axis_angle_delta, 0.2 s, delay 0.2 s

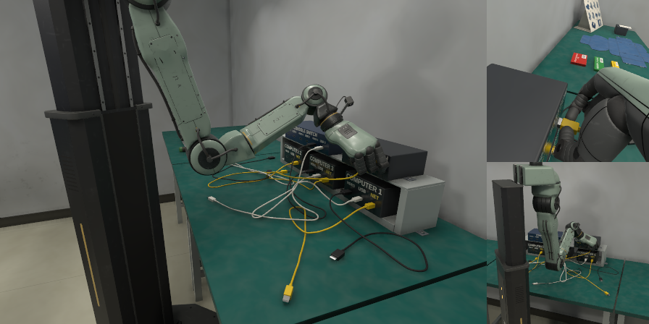R 567 275 949, 36 27 -89, 67 -74 4, 1, tips 23 41 129, 25 69 130, 8 55 76, -14 52 67. Base. Camera 571 -521 1211, -43 85 -30, 90 44 -2

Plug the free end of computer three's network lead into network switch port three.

position: 1.0 1.0 0.1; rotation: 0.70 -0.22 0.68 0.1; gripper: 0.0; thumb: 0.4 2.7 -1.6; index: 0.5 -2.4 -1.7; middle: 0.0 0.0 0.0; ring: 0.0 0.0 0.0
base: 0.0 0.0 0.0
